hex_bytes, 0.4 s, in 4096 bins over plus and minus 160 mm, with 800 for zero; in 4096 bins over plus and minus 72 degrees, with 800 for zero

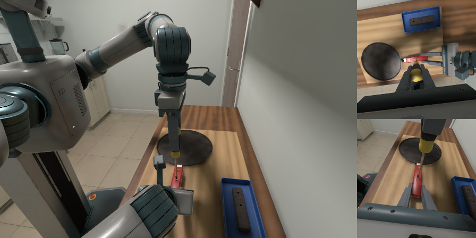R -24 456 347, 10 71 70, 99 0 -15, 30. L -15 296 387, 0 100 0, -15 0 -99, 29. Base. Camera 505, -1 49 87, 100 2 0

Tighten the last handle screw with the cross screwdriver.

800800800800800800D947FF8178017FF803D4AFFB800800800
